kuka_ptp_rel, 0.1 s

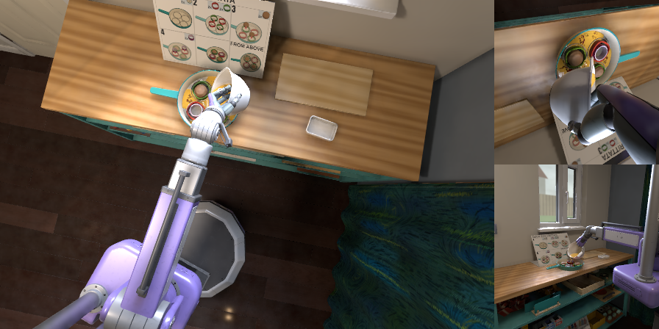R joints -9 92 60 2 -46 -128, 755 83 195, 90 -33 -30, -2 65 -76, 0, tips 16 41 121, 21 54 121, 5 53 123, -13 54 119, -27 50 106. Torso joints 691. Base. Camera 501 -97 1105, 7 4 -100, 47 -88 0

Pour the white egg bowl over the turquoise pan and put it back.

PTP_REL {A1 -0.10, A2 -0.14, A3 -0.7, A4 -0.37, A5 0.40, A6 0.11}
GRIP(0.5)
